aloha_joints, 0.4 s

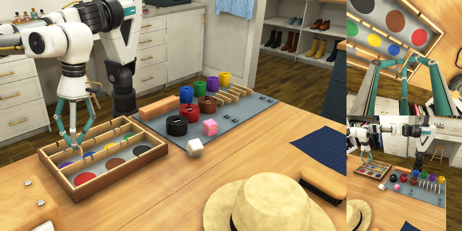R joints 105 99 -92 103 -99 103 -72, 341 -581 73, -5 -15 -99, -27 -95 15, 9, tips 0 -4 197, 12 8 200, -12 8 200. Torso joints 333. Base. Camera 937 -999 543, -47 73 -49, 84 54 -1
[1.824, 1.736, -1.603, 1.798, -1.719, 1.795, -1.264, 0.05, 0.000, -0.004, 0.197, 0.012, 0.008, 0.200, -0.012, 0.008, 0.200, 0.333, 0.000, 0.000, 0.000]

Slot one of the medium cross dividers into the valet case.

[1.795, 1.677, -1.618, 1.769, -1.737, 1.834, -1.237, 0.07, 0.000, 0.016, 0.189, 0.007, -0.009, 0.196, -0.008, -0.008, 0.196, 0.333, 0.000, 0.000, 0.000]
